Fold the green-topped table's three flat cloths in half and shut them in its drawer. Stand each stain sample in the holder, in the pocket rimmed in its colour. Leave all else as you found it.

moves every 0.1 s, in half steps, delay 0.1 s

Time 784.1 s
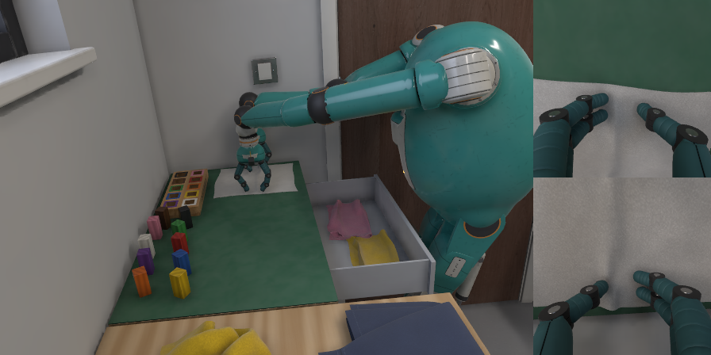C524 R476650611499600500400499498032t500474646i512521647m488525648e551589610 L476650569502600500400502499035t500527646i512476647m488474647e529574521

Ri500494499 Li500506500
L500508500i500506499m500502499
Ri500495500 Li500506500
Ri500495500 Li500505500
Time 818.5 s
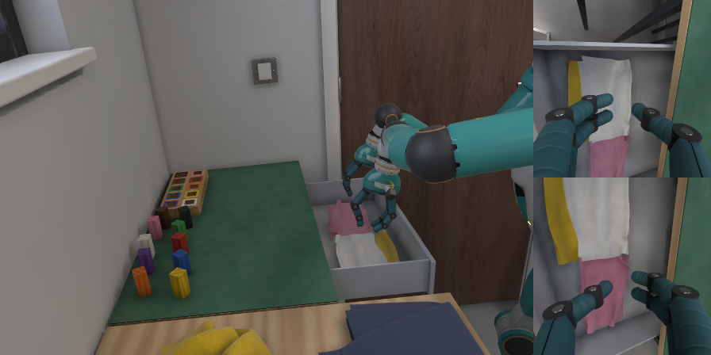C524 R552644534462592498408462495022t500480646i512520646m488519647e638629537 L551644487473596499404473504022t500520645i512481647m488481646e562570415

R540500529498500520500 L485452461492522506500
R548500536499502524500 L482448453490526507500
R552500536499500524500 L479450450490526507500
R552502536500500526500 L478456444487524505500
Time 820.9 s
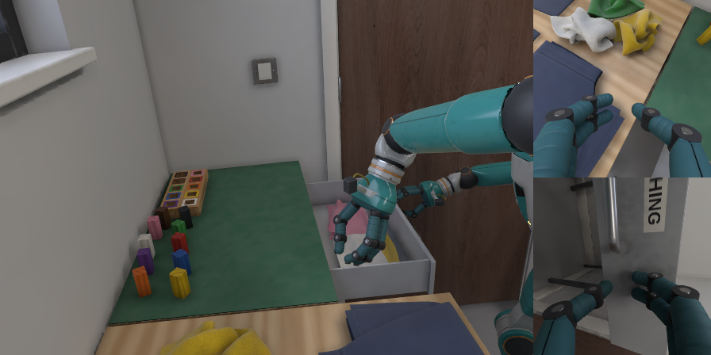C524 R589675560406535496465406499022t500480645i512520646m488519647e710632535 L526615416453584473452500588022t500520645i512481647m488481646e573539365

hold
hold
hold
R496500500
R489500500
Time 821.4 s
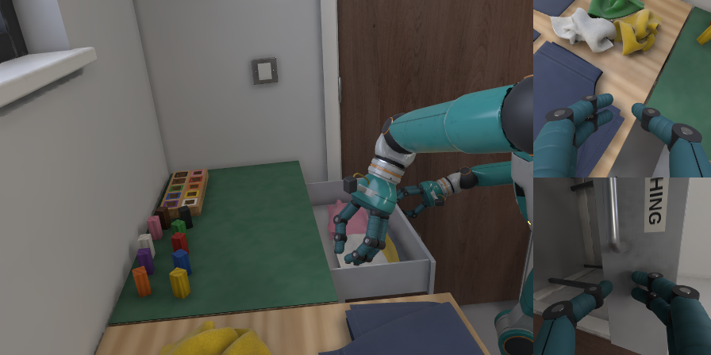C524 R589675560406535496465406499022t500480646i512520646m488519647e710632535 L526615416452584473452500588022t500520645i512481647m488481646e573539365

R482500499
R478500499
R469500498
R461500499m500502501
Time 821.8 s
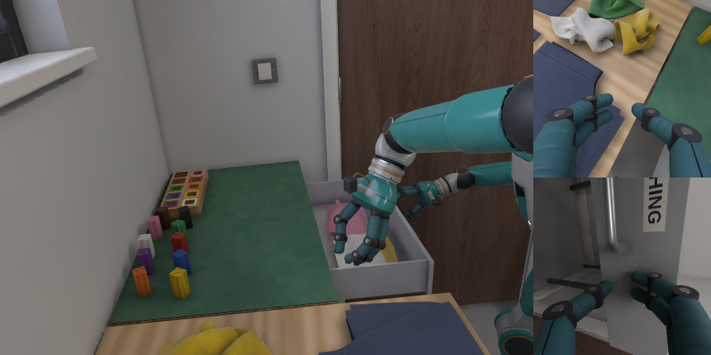C524 R587675560406535496465406499022t500480646i512519646m488518646e707633536 L526615417452584473452500588022t500520645i512481647m488481646e573539365

R454500498500500500500i500501501
R449500498
R447500498m500503501
R446500497i500502501
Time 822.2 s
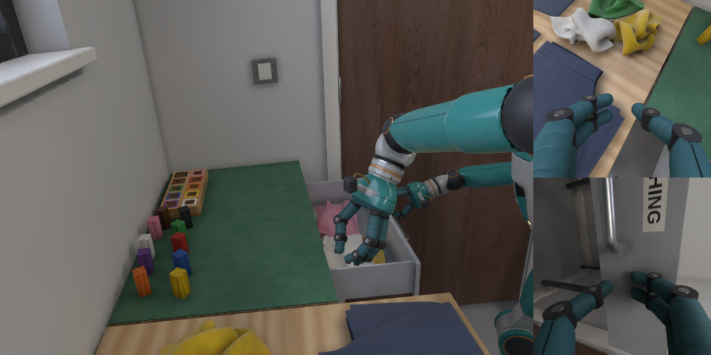C524 R578675560406534496466406499021t500480646i512518646m488518646e700635538 L526615417453584473452500588022t500520645i512481647m488481646e573539365

R446500497m500504501
R446500497
R447500498
R449498498m500504501
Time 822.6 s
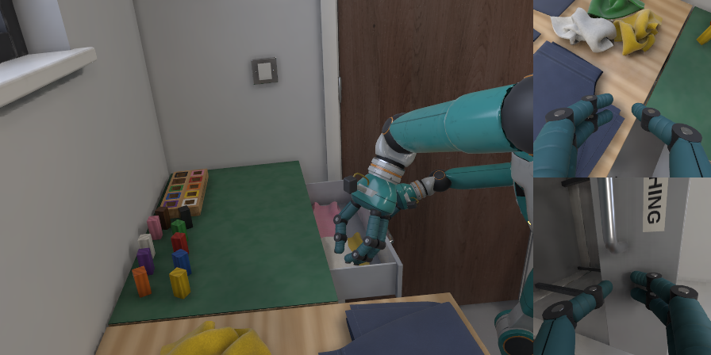C524 R567675559406534496466406499021t500480646i512518646m488518646e690637538 L526615417452584473452500588022t500520645i512481647m488481646e573539365

R449498498i500503501
R446498497501500502500m500504501
R446500497
R447500498m500505501
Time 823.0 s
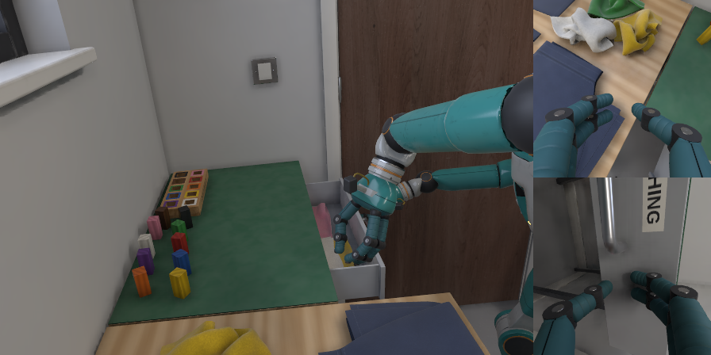C524 R558675559406534496466406499021t500480646i512518646m488518646e680638539 L526615417452584473452500588022t500520645i512481647m488481646e573539365

R449500498
R449498498i500503501
R447498498
R447500498e445492497
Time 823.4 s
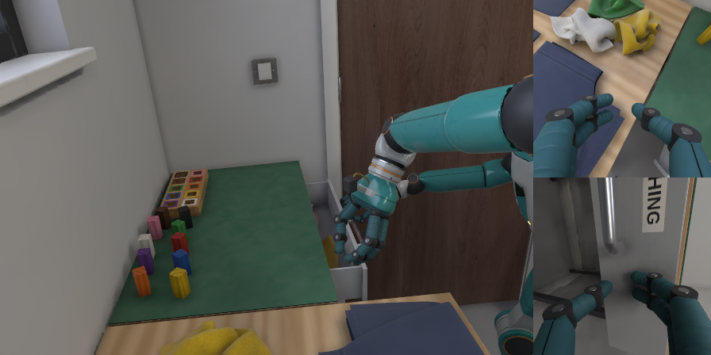C524 R546675558406534496466406499022t500480646i512519647m488519646e670637540 L526615417452584473452500588022t500520645i512481647m488481646e573539365

R449500498i500503501
R452498499m500503502
R456500499
R461500499
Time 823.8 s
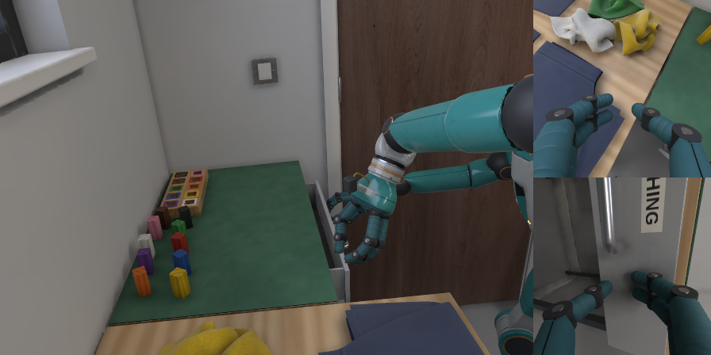C524 R537675558406533496467406499023t500480646i512519647m488520646e659635541 L526615417452584473452500588022t500520645i512481647m488481646e573539365

R469500498m500503501
R476500499i500502500
R482500499
R487500501
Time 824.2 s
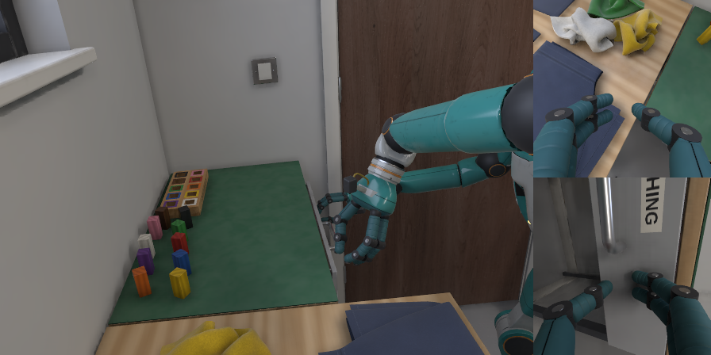C524 R529675558406534496466406499023t500480646i512520647m488520647e652633541 L526615417453584473452500588022t500520645i512481647m488481646e573539365

Ri500501500
hold
R500502500
Ri500500499m500502500
Ri500499500
hold
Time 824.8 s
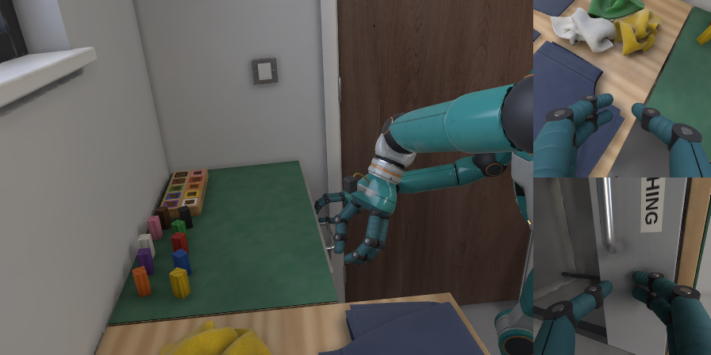C524 R527675558406534496466406499024t500480646i512521647m488520647e650633541 L526615417453584473452500588022t500520645i512481647m488481646e573539365

R496500500i500499500
R494500501
R491500499
R489502500
R488502498
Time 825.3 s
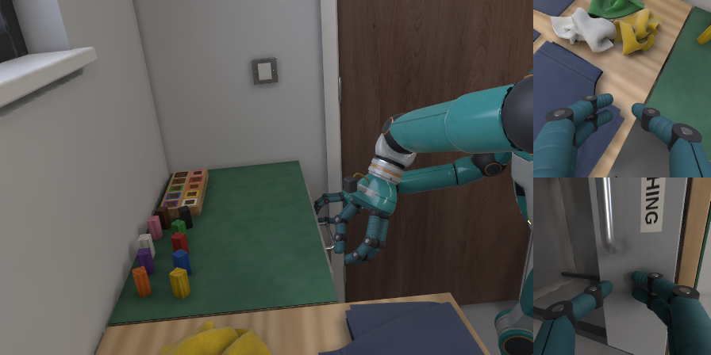C524 R526675558406534496466406499023t500480646i512519646m488520646e649632541 L526615416453584473452500588022t500520645i512481647m488481646e573539365

R488500498m500501501
R488500498
R488500498
R488502498m500502501
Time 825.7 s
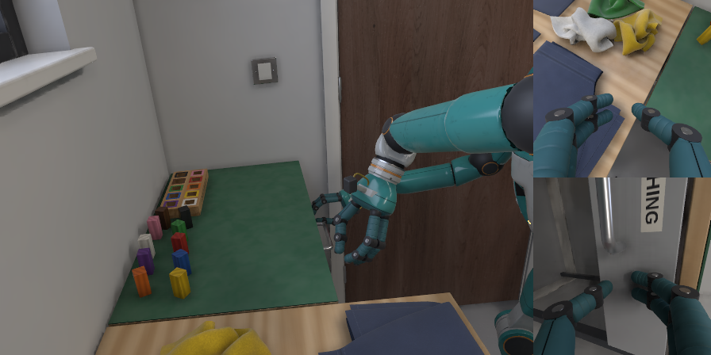C524 R525675557406534496466406499022t500480646i512519646m488519646e647631541 L526615417453584473452500588022t500520645i512481647m488481646e573539365

R489500500
R489500500
R489500500
R488500498
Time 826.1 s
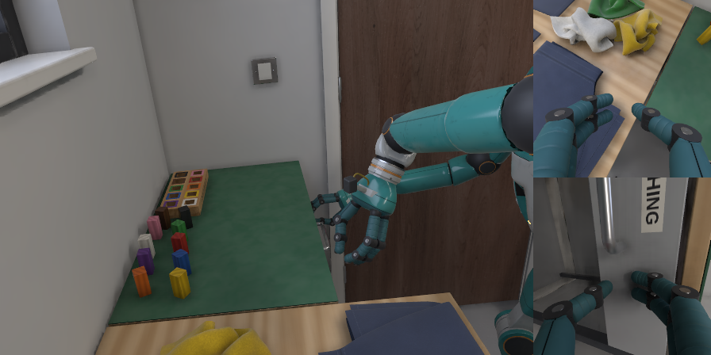C524 R522675557406534496466406499022t500480646i512519646m488519646e645630541 L526615417453584473452500588022t500520645i512481647m488481646e573539365

R488502498501500497500
R487502499m500503501
R487500501
R489500500
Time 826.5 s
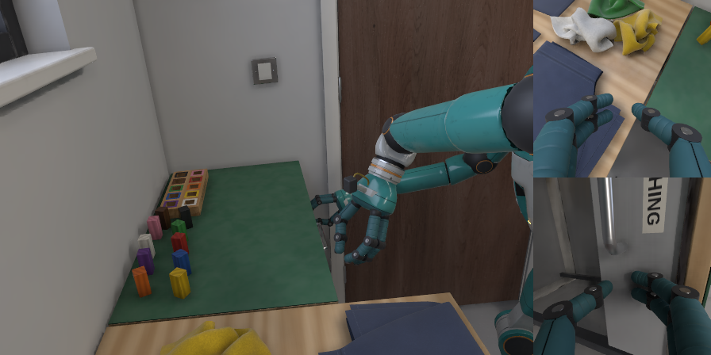C524 R520675557406535496466406498022t500480646i512519646m488519646e643629541 L526615417452584473452500588022t500520645i512481647m488481646e573539365

R489500500
R489500500
R489500500
R501500502
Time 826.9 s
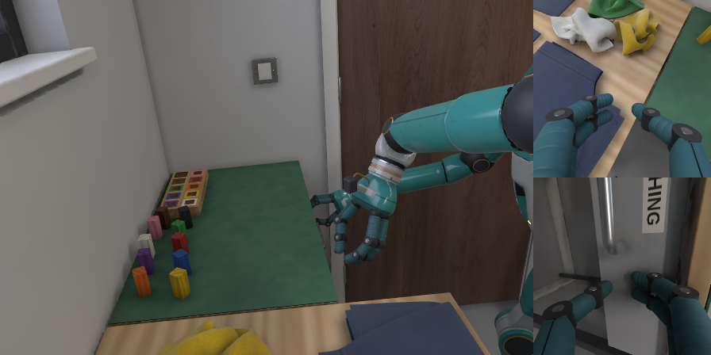C524 R519675557406534496466406498022t500480646i512519646m488518646e641628541 L526615417452584473452500588022t500520645i512481647m488481646e573539365

Ri500501501m500504502
Rm500504502
hold
hold
hold
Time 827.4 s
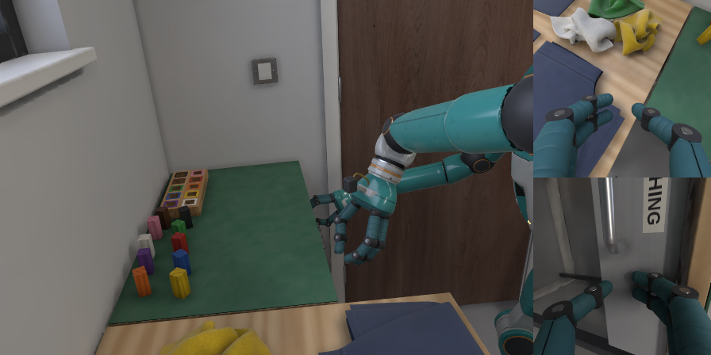C524 R519675557406535496465406498023t500480646i512519647m488519647e641629541 L526615417453584473452500588022t500520645i512481647m488481646e573539365

R511498500
R530498498
R556496498m500500499
R573494497m500498499
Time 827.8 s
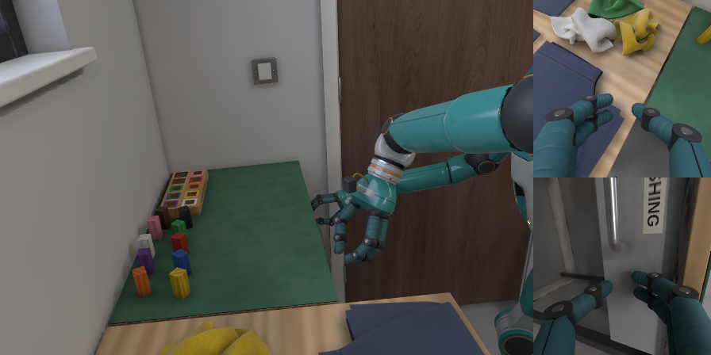C524 R523675557406535496465406498024t500480646i512519647m488522648e645630542 L526615416453584473452500588022t500520645i512481647m488481646e573539365

R582492493498498501500
R581488487499498503500
R575482477500496504500m500499500
R562474463499494507500e573514478
